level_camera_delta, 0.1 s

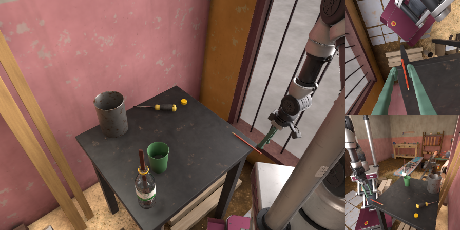R 402 809 669, -12 98 13, -75 -1 -66, 29. Camera 881, 1 70 72, 100 -1 0

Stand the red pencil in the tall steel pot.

R499510500503500502500
